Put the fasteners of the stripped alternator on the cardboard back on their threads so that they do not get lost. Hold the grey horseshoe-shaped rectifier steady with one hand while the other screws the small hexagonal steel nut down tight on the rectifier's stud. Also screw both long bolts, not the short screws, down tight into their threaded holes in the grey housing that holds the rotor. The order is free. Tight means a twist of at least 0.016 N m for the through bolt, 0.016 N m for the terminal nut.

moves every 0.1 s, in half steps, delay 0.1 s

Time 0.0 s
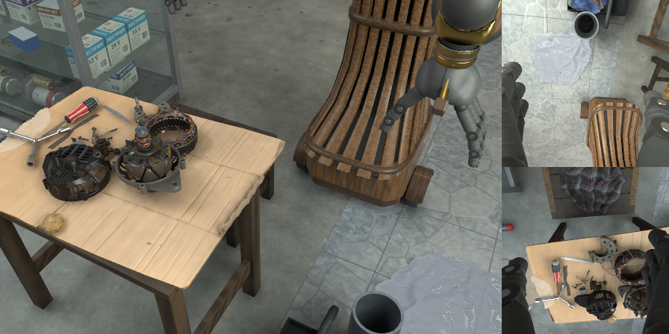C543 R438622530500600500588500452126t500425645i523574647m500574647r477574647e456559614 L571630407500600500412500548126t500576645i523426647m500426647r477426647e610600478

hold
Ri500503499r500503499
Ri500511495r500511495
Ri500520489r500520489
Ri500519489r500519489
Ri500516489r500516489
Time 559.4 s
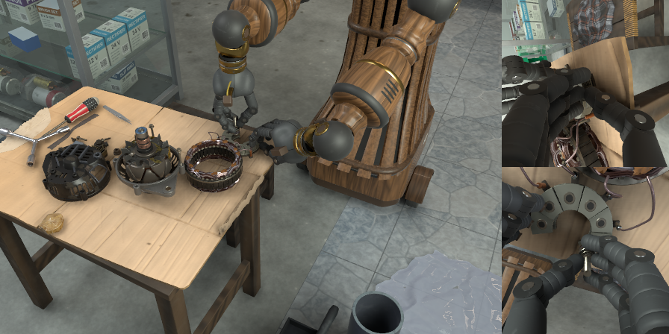C543 R487675478500600500400500507006t500490644i523505646m500514646r477503646e527624553 L503679463445554564534584458000t500507644i523496646m500493647r477492648e585602478

hold
R498502499500542500500
R498502499500584500500
R498502499500596500500
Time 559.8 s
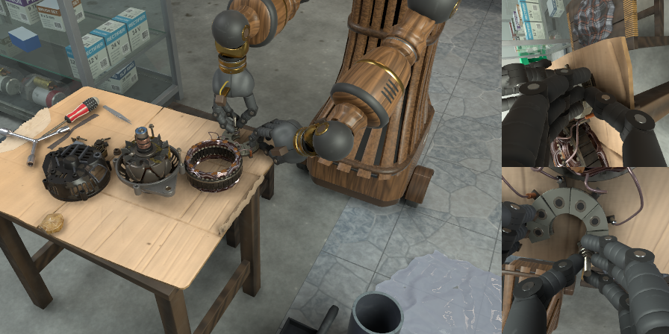C543 R487675478500600500405500530006t500490644i523505646m500514646r477503646e527624553 L503679463445554564534584458000t500507644i523496646m500493647r477492648e585602478

R498502499500598500500
R498500499500598500500
R498500499500598500500m500496499
R497502501500598500500
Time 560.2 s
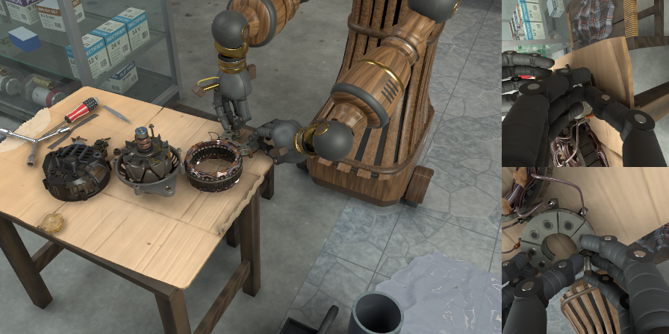C543 R487675478500600500451500587006t500490644i523505646m500514646r477503646e527624553 L503679463445554564534584458000t500507644i523496646m500493647r477492648e585602478

R497502501500598500500
R497502501500596500500
R497502501500566500500
hold
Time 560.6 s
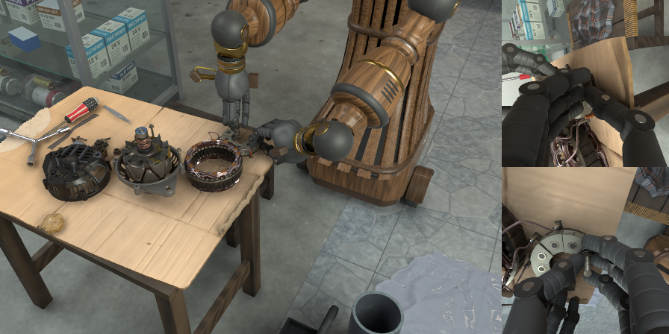C543 R486675478500600499520501598006t500490644i523505646m500514646r477503646e527624553 L503679463445554564534584458000t500507644i523496646m500493647r477492648e585602478

R500500500500504500500
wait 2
Rt500501500m500498500
Rt500499500m500501500
R500502500t500498500i500502500m500502500r500502500
Rt500497500i500504500m500503500r500504500
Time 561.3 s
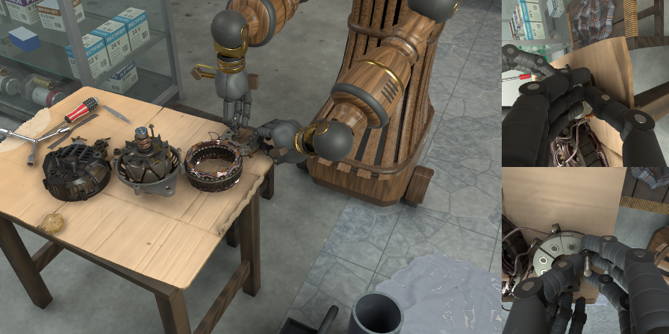C543 R486675478500600499525501597007t500490645i523505646m500515647r477503646e527624553 L503679463445554564534584458000t500507644i523496646m500493647r477492648e585602478

Rt500495500i500505500m500504500r500505500
Rt500490500i500511501m500508500r500513501
Rt500492500i500510501m500505500r500512501
Rm500501500
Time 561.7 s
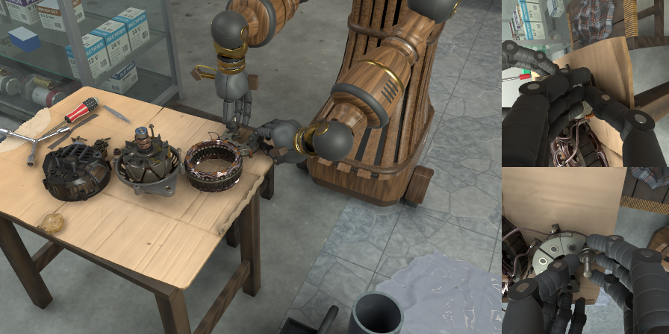C543 R486675478500600500525500597020t500483645i523513646m500521647r477512646e527624553 L503679463445554564534584458000t500507644i523496646m500493647r477492648e585602478

Ri500504500m500497500
R500498500500498500500r500502500
R500498500502466501500
R500500500502426501500
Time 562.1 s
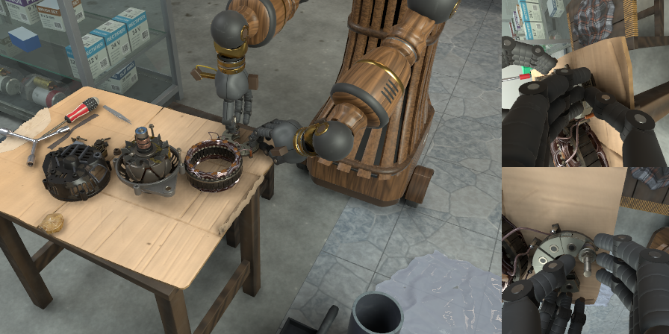C543 R486675478500600500521500598022t500480645i523519646m500519647r477519647e527624553 L503679463445554564534584458000t500507644i523496646m500493647r477492648e585602478

R503500499500406500500
R502500501500402500500
R502500501500402500500
R502500501500402500500
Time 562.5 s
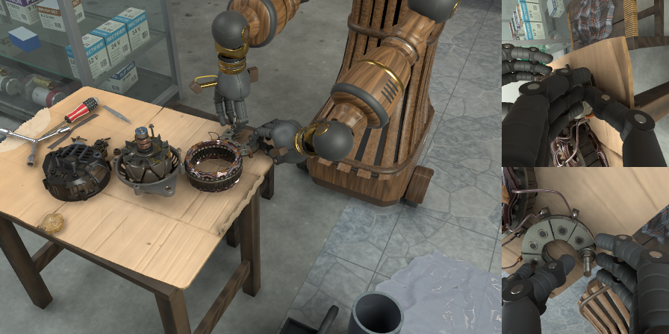C543 R486675478500600500452500588022t500479645i523519646m500519647r477519647e527624553 L503679463445554564534584458000t500507644i523496646m500493647r477492648e585602478

R502500501500402500500
R499500502500402500500
R499500502500402500500
R501498503500402500500
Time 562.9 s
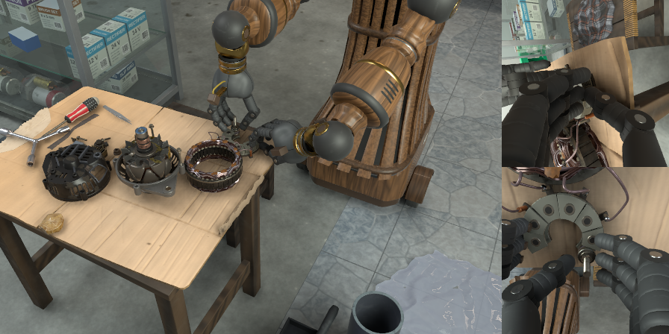C543 R486675478500600500405500531022t500479645i523519646m500519647r477519647e527624553 L503679463445554564534584458000t500507644i523496646m500493647r477492648e586602478

R502498501500402500500
R500500500500402500500
R499500502500400500500
R499500502500400500500
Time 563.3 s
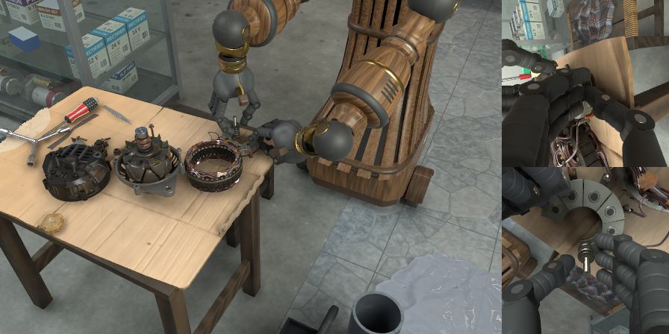C543 R487675478500600500410500457022t500479645i523519646m500519647r477519647e527624553 L503679463445554564534584458000t500507644i523496646m500493647r477492648e586602478

R499500502500402500500
R499500502500402500500
R499500502500402500500
R499500502502402501500
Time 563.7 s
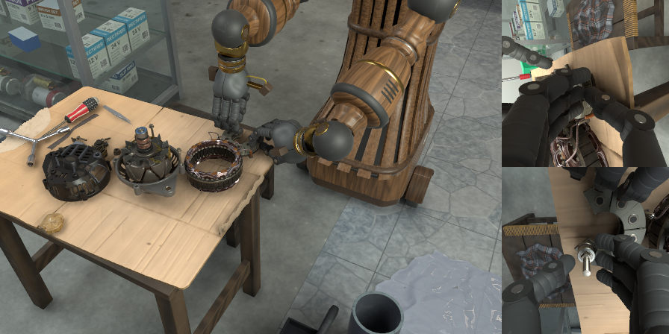C543 R486675479500600500464500407022t500479645i523519646m500519647r477519647e527624554 L503679463445554564534584458000t500507644i523496646m500493647r477492648e586602478

R498500499502402501500
R498500499500402500500
R498500499500402500500
R498500499500402500500
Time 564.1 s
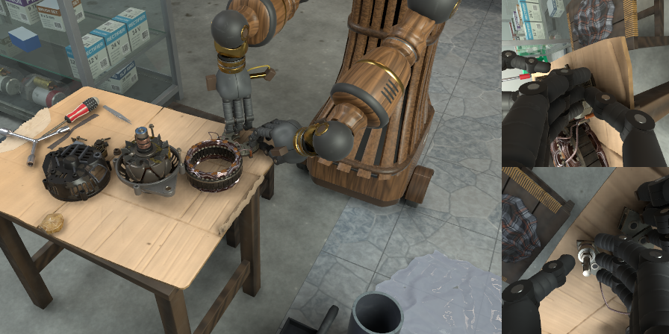C543 R486675479500600500538500408022t500479645i523519646m500519647r477519647e527624554 L503679463445554564534584458000t500507644i523496646m500493647r477492648e586602478

R498498499500402500500
R498498499500402500500
R501500498500402500500
R501500498500402500500
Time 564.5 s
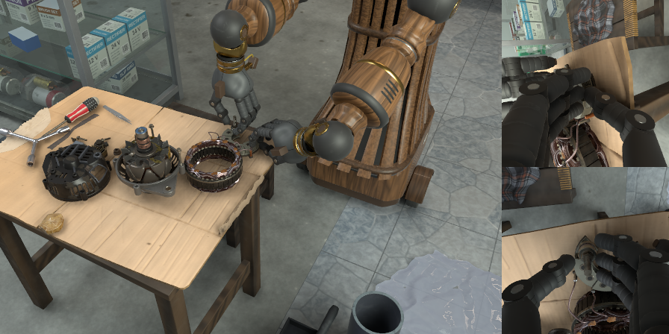C543 R486675478500600500591500459022t500479645i523519646m500519647r477519647e526624554 L503679463445554564534584458000t500507644i523496646m500493647r477492648e586602478

R501500498500402500500
R498500499500414500500
R498498499500452500500
R500498500500486500500
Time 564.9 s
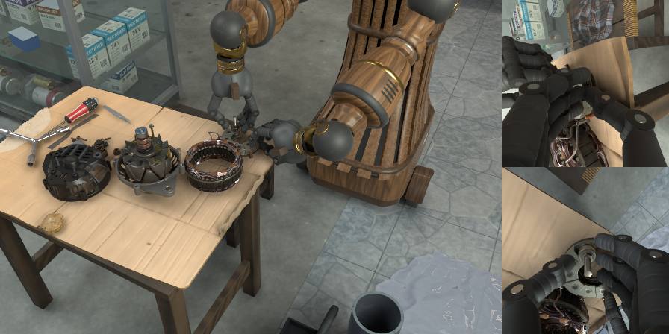C543 R486675478500600500597500524022t500479645i523519646m500519647r477519647e526624553 L503679463445554564534584458000t500507644i523496646m500493647r477492648e586602478

hold
hold
Rt500504500i500496500m500495500r500495500
hold
Rt500504500i500496500m500495500r500495500
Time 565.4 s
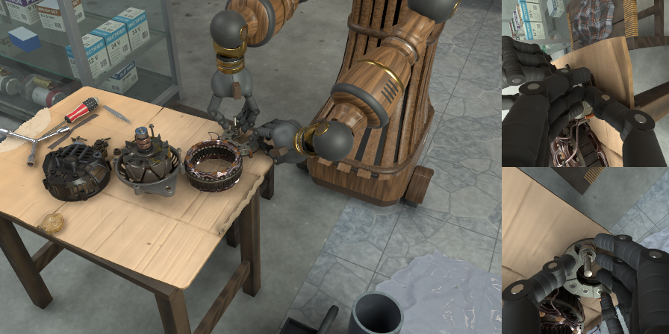C543 R486675478500600500596500526020t500480645i523518646m500518647r477518647e526624553 L503679463445554564534584458000t500507644i523496646m500493647r477492648e586602478

Rt500504500i500495500m500495500r500495500
Rt500504500m500500499r500495500
Rt500504500i500495500m500501500r500495500
Rt500504500i500495500m500501500r500495500
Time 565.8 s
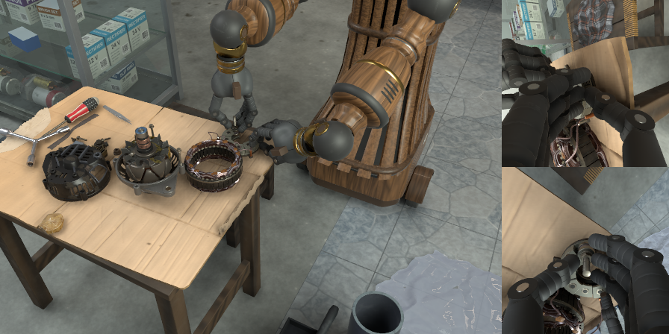C543 R486675478500600500597500526011t500485645i523512646m500514647r477511647e526624553 L503679463445554564534584458000t500507644i523496646m500493647r477492648e586602478

Rt500504500i500495500r500495500
Rt500504500i500495500r500495500
Rt500501500i500500499m500499500r500499500
Rt500503498i500500499m500497499r500499499
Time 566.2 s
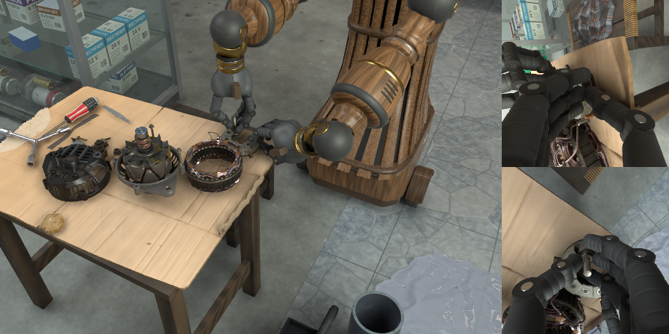C543 R486675478500600500597500526009t500489645i523507647m500515647r477505647e526624553 L503679463445554564534584458000t500507644i523496646m500493647r477492648e585602478

Rt500504498i500500499m500496499r500499499
R500500500500512500500t500505498i500498500m500496499r500498499
R500500500500550500500
R502500501500584500500m500496499
R502500501500596500500
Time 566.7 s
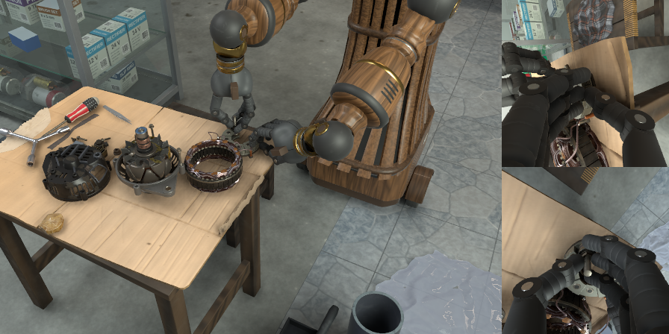C543 R486675478500600500600500509007t500490644i523506646m500514647r477504646e526624553 L503679463445554564534584458000t500507644i523496646m500493647r477492648e585602478

R502500501500598500500
R502502501500598500500
R501502503500598500500
R502500501500598500500m500496499
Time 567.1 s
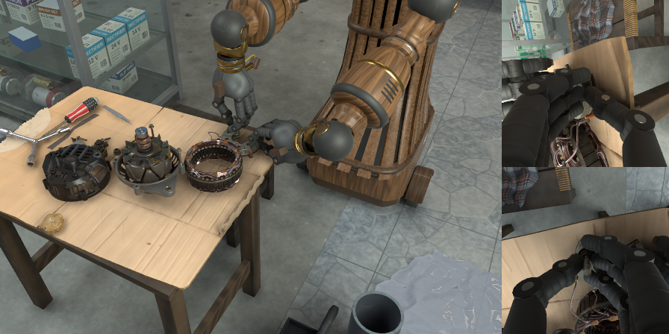C543 R486675478500600500579500439006t500490644i523505646m500514647r477504646e527624553 L503679463445554564534584458000t500507644i523496646m500493647r477492648e585602478

R502500501500598500500r500499500
R502502501500592500500
R500502500500556500500i500499500
R500500500500518500500t500505498m500495498
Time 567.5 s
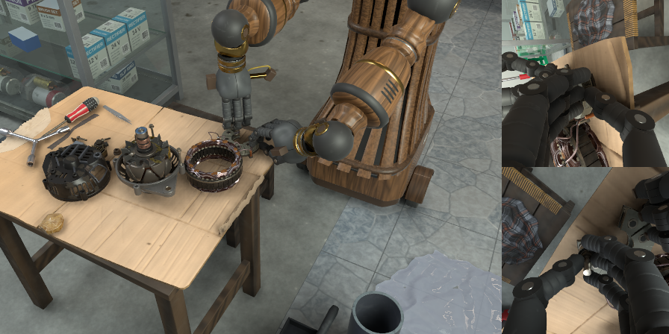C543 R486675479499600500518500402006t500490644i523505646m500514647r477503646e527624554 L503679463445554564534584458000t500507644i523496646m500493647r477492648e586602478

hold
Ri500499499r500499499
R500502500500508500500t500506498i500499499m500495498r500498499
R500502500498542499500i500499499
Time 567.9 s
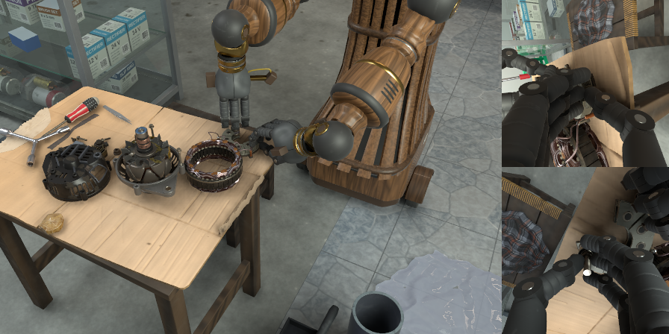C543 R486675479499600500510500400005t500490644i523504646m500513647r477503646e527624554 L503679463445554564534584458000t500507644i523496646m500493647r477492648e586602478

R501500498498578499500i500499500
R501500498500596500500m500494498
R501502498500600500500
R504502498500600500500t500505498m500496499r500501500
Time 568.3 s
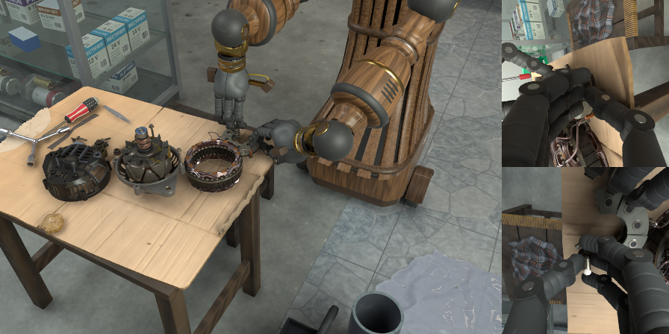C543 R486675479500600500460500408004t500491644i523503645m500513646r477501645e527624554 L503679463445554564534584458000t500507644i523496646m500493647r477492648e585602478

R504502498500598500500t500503499i500502501m500498500
R502502497500598500500
R499502497500600500500r500501501
R499502497498598499500
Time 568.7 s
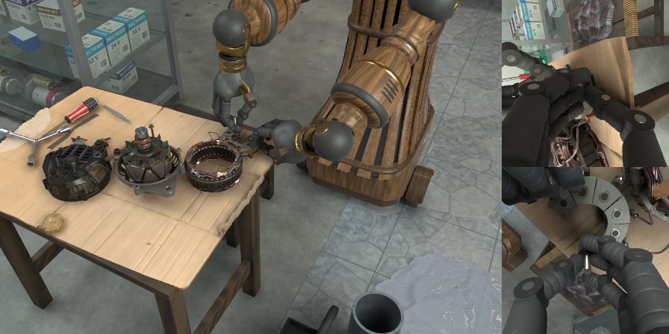C543 R487675478499600500408499461004t500491644i523504646m500512646r477502645e528624553 L503679463445554564534584458000t500507644i523496646m500493647r477492647e585602478

R498502499498566499500t500505498i500500499m500497499
Rt500504499
hold
hold
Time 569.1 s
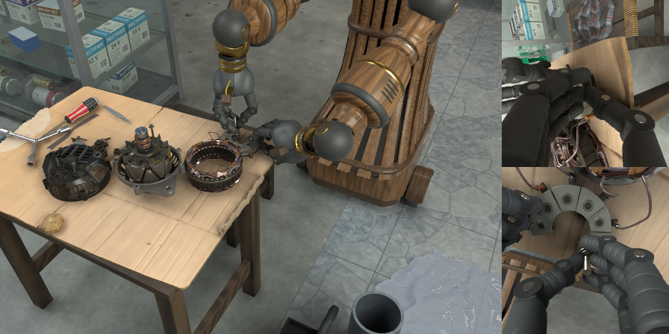C543 R487675478500600499400500508004t500490644i523504645m500512646r477503646e527624553 L503679463445554564534584458000t500507644i523496646m500493647r477492647e585602478

Rt500502499m500499500
Rt500501500m500499500
Rt500499500i500501500m500501500r500501500
Rt500497500i500503500m500503500r500503500
Rt500496500i500504500m500504500r500505500
Rt500493500i500508501m500507500r500510500
R500502500t500490500i500511502m500509501r500513501
Rt500491500i500510502m500505501r500511501
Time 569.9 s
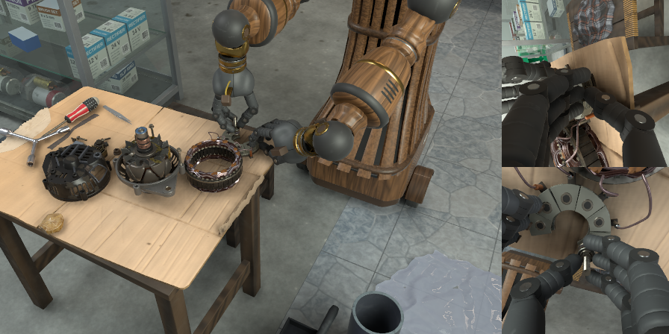C543 R487675478500600500400500508013t500486645i523508645m500517646r477508646e527624553 L503679463445554564534584458000t500507644i523496646m500493647r477492647e586603478

Rt500495500m500501500
Rt500499500m500497500
R500500500500486500500i500502500
R500500500500446500500
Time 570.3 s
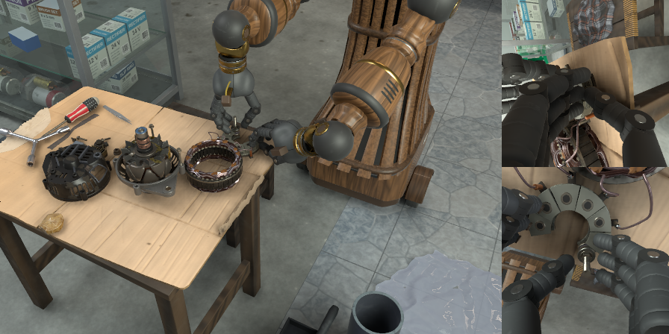C543 R487675478500600500400500508024t500479645i523518647m500521647r477518647e527624553 L503679463445554564534584458000t500507644i523496646m500493647r477492647e586603478

R499498502502412501500
R499498502501400503500
R500500500498400503500
R499502502496400502500
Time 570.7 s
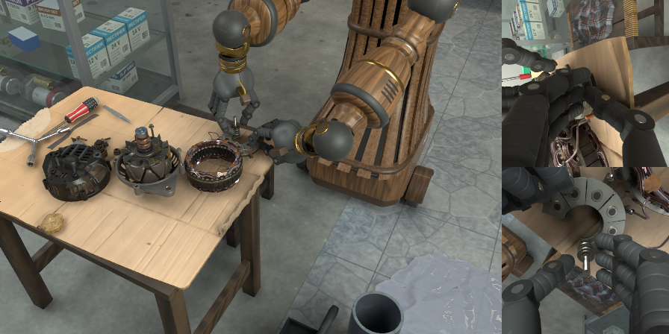C543 R487675478499600500412499452022t500479645i523519647m500519647r477519647e528624553 L503679463445554564534584458000t500507644i523496646m500493647r477492647e586603478

R499500502496400502500
R499500502496400502500
R497500501496398502500
R497500501497398501500
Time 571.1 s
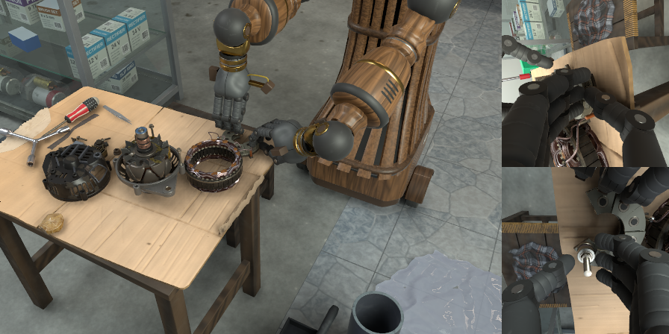C543 R486675479499600496470496405022t500479645i523519647m500519647r477519647e528625556 L503679463445554564534584458000t500507644i523496646m500493647r477492647e586603478

R497500501496400500500
R497500501497400498500
R497500501497400498500
R497498498497400498500
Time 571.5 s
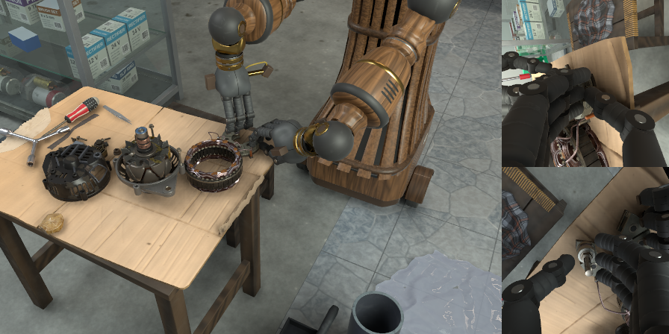C543 R486675479503600494546493411022t500479645i523519647m500519647r477519647e525625557 L503679463445554564534584458000t500507644i523496646m500493647r477492647e586603478

R497500498498400496500
R499502497499400497500
R499502497498400499500
R500500496500400500500
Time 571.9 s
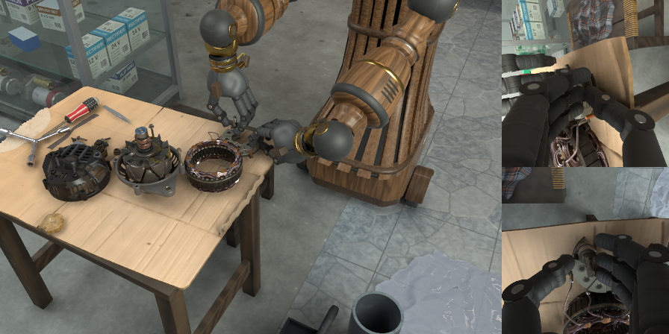C543 R485675478509600497594490469022t500479645i523519647m500519647r477519647e521624555 L503679463445554564534584458000t500507644i523496646m500493647r477492647e586603478

R500500496500398500500
R502500497500418500500
R504500498500460500500 Lt500497499m500504499
Rt500504499 Lt500496498i500501499m500505498r500505498
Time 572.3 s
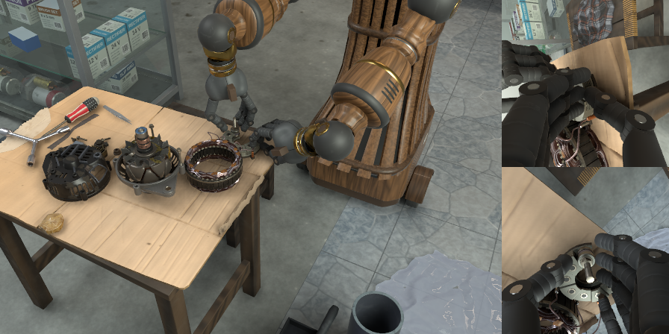C543 R485675478509600504592490538025t500476646i523519647m500519647r477519647e520623551 L503679463445554564534584458000t500507644i523496646m500493647r477493647e586603478

Rt500505499
Rt500506499
R505500496t500507498 Lt500496499
R504496498
R504494498t500508498
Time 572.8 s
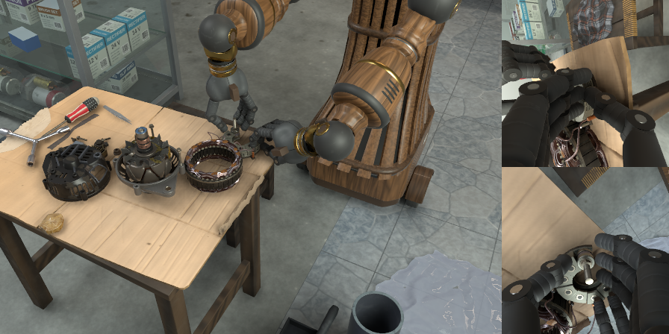C543 R485675478508600505590490542025t500476646i523519647m500519647r477519647e521623551 L503679463445554564534584458000t500507644i523497645m500493647r477493647e586603478

R505496496
Rt500502500
Rt500498500
hold
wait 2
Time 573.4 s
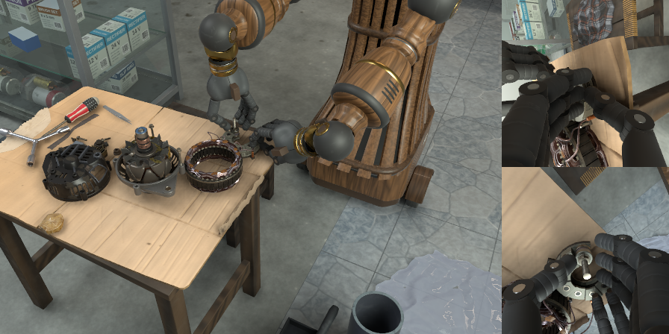C543 R486675478509599504590490542020t500480644i523519647m500519647r477519647e521623550 L503679463445554564534584458000t500507644i523497645m500493647r477492647e586603478

hold
hold
R499500502
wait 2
R499500494
R499502490
R498502492
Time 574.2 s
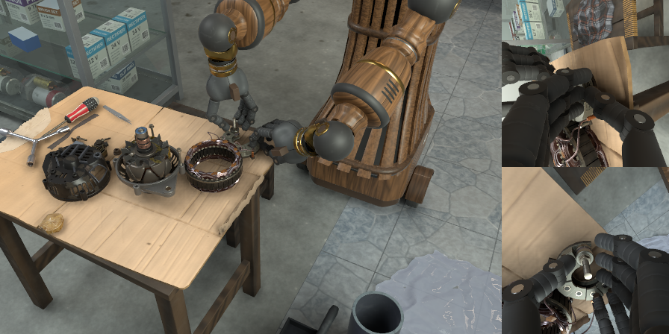C543 R485675477509599504590490542021t500480644i523519647m500519647r477519647e521623550 L503679463445554564534584458000t500507644i523497645m500493647r477492647e586603478

R499502497
hold
hold
R500500500
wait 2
Rt500504501i500495500m500495500r500495500
hold
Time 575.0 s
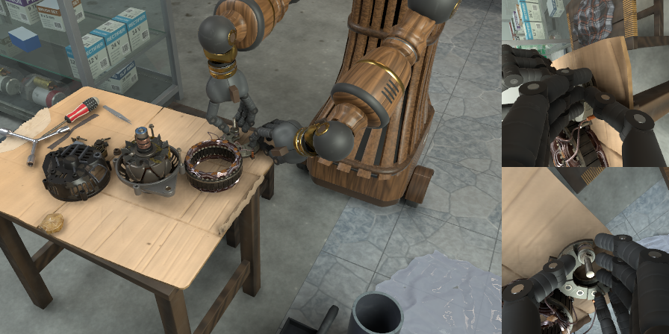C543 R485675476509599504590490542021t500480644i523519647m500518647r477519647e520623549 L503679463445554564534584458000t500507644i523497645m500493647r477492647e586603478

Rt500504500i500495500m500495500r500495500
Rt500505500i500495500m500494500r500495500
Rt500506500i500495500m500499500r500495500
Ri500495500r500495500
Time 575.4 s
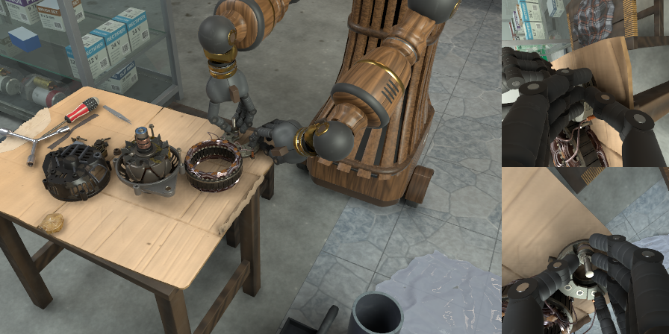C543 R485675477509599504590490542011t500485645i523513647m500514647r477512647e520623549 L503679463445554564534584458000t500507644i523497645m500493647r477493647e586603478

Rt500505500i500494500r500494500
Rt500500499i500494500m500500499r500494500
Rt500503499i500499500m500497499r500499500
Rt500507497i500499498m500494498r500499498
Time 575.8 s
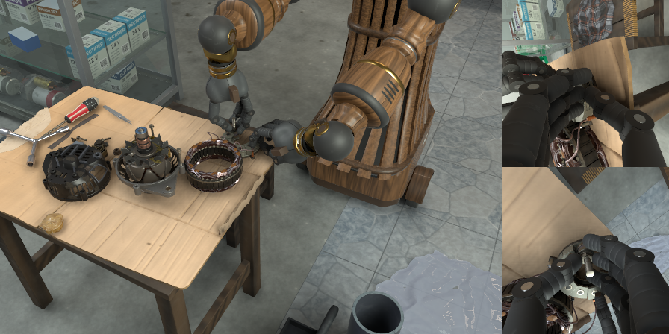C543 R485675476509600504590490542010t500487645i523506647m500515647r477506647e520623549 L503679463445554564534584458000t500507644i523497645m500493647r477493647e586603478

Rt500511496i500498498m500493498r500498498
Rt500511495i500497498m500493498r500497498
R500500500500520500500m500492498
R501502503500560500500t500505498i500499500m500493498r500500501
R500502504500586500500t500501500i500502501r500502501
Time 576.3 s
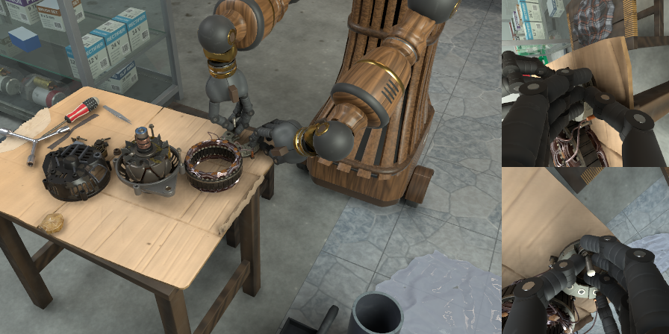C543 R485675476509600504593490536005t500492643i523504645m500515647r477504645e520623550 L503679463445554564534584458000t500507644i523497645m500493647r477492647e586603478

R500504504500594500500
R501504503500574500500
R501504503501536498500
hold
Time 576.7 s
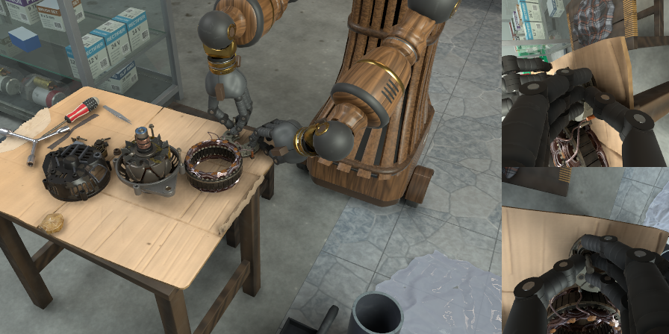C543 R485675477509600497597490476003t500491644i523505646m500513647r477505646e520624553 L503679463445554564534584458000t500507644i523497645m500493647r477492647e586602478

R501504503500502500500t500503499m500497499
hold
hold
Rt500501500m500498500
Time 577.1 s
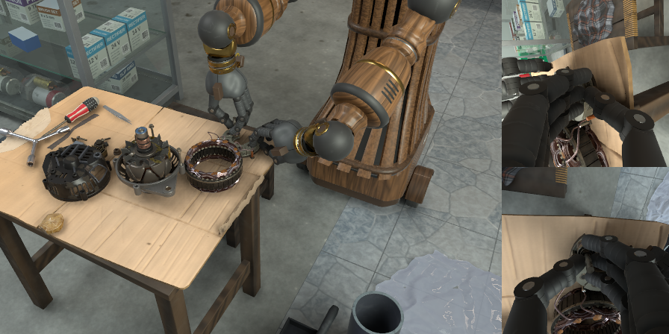C543 R485675477509599497595490472005t500491644i523506646m500513647r477506646e520624554 L503679463445554564534584458000t500507644i523497645m500493647r477492647e586602478

Rt500499500m500499500
Rt500498500i500502500m500501500r500502500
Rt500497500i500503500m500503500r500503500
Rt500496500i500505500m500504500r500505500
Rt500492501i500509501m500508500r500510501
Rt500491501i500509501
Rt500492501m500503500r500507501
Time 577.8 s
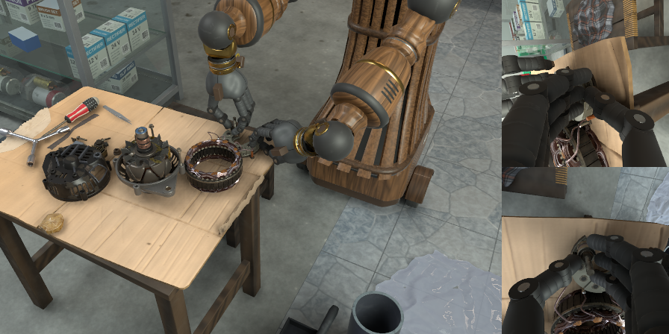C543 R485675477510599497595490471016t500485644i523513646m500519647r477513646e520624554 L503679463445554564534584458000t500507644i523497645m500493647r477492647e586603478

Rt500496500m500498500
Rt500499500i500502500
R500500500500512500500
R501500503500534500500
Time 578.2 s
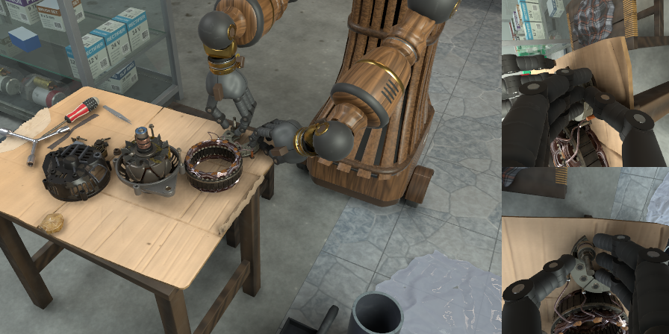C543 R485675477510599497595490470021t500480645i523517647m500519647r477518647e520624554 L503679463445554564534584458000t500507644i523497645m500493647r477492647e586603478

R501500503500552500500
R501502503500558500500
R502502501498544499500
R500500500498520499500
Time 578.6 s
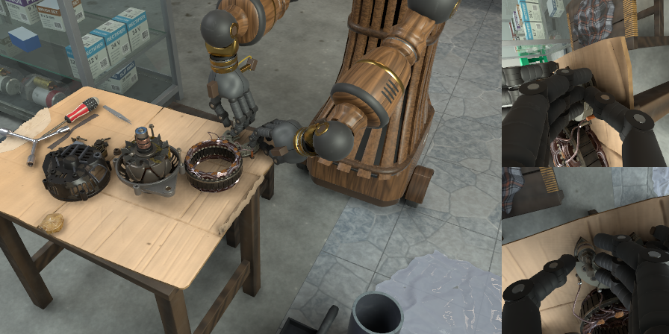C543 R485676477508599494577490437020t500480645i523518647m500518647r477518647e522625556 L503679463445554564534584458000t500507644i523497645m500493647r477492647e586602478

hold
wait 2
Rt500505500i500495500m500494500r500494500
hold
Rt500505500i500495500m500494500r500494500
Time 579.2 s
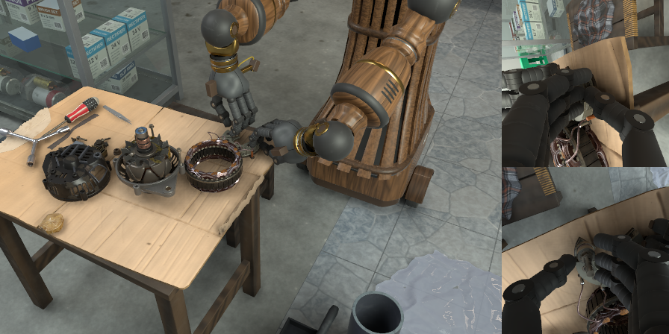C543 R485676477508599493574489434018t500481645i523517647m500517647r477517647e522625557 L503679463445554564534584458000t500507644i523497645m500493647r477492647e586602478

Rt500505500i500495500m500499499r500494499
Rt500505500i500495500m500499499r500494500
Rt500499500i500495500r500495500
Rt500499500i500495500r500495500
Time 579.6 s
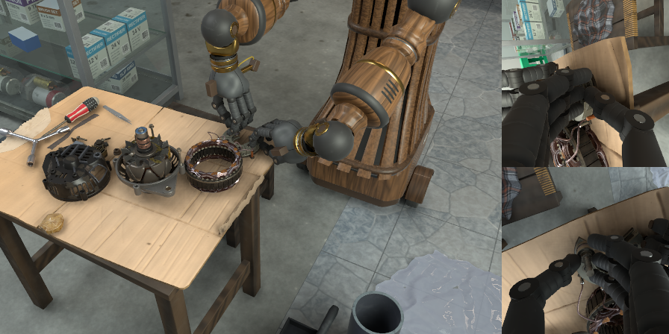C543 R485676477508599493574489434011t500486645i523511647m500515647r477509647e522625557 L503679463445554564534584458000t500507644i523497645m500493647r477492647e586602478

Ri500495500
Rt500506498i500499499m500497499r500498499
Rt500507498i500500499m500496499
Ri500500499r500499499
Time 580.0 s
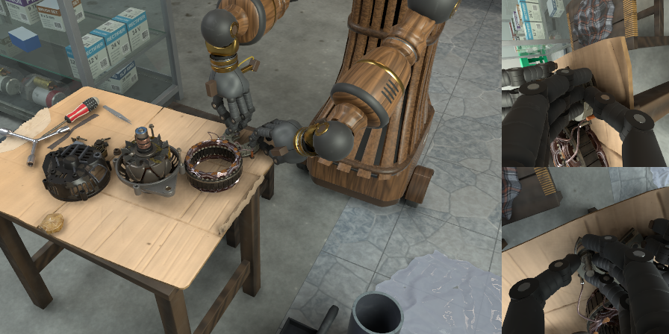C543 R485676477508599493574489434011t500486645i523506647m500515647r477504647e522625557 L503679463445554564534584458000t500507644i523497645m500493647r477492647e586602478

Rt500505498m500495498
Rt500506498i500499499r500499499
Ri500498499m500494498r500498499
Rt500507497m500494498
Rt500507497m500493498
Ri500499500r500499500
R501500498500508500500t500507497
R502500501500524500500
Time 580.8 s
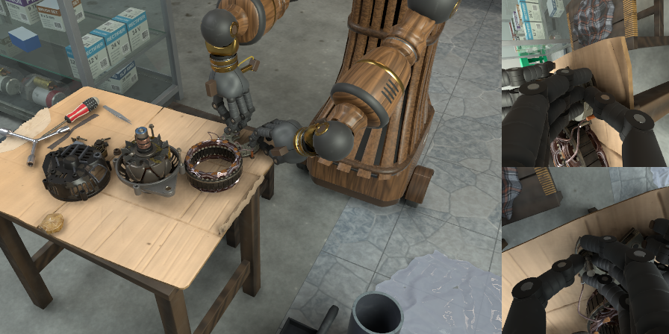C543 R485676477508599493574489433007t500490644i523504645m500515647r477502645e522625557 L503679463445554564534584458000t500507644i523497645m500493647r477492647e586602478

R502502501500534500500
R503502499500536500500
R503502499500536500500t500506498
R501502498500536500500t500504499i500501500m500494498r500501500
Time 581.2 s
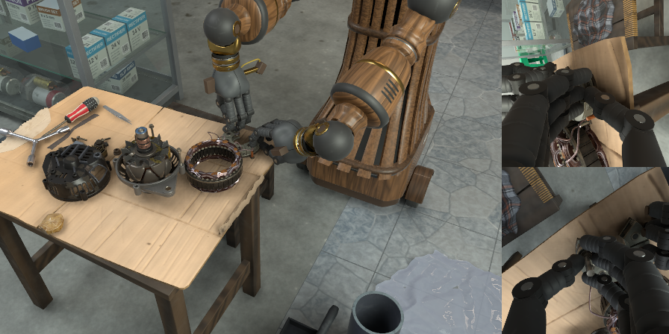C543 R485675478505599491555490417007t500490644i523504645m500515647r477502645e523625558 L503679463445554564534584458000t500507644i523497645m500493647r477492647e586602478

R501502498500528500500t500502499
Rm500495498
R502502501
hold
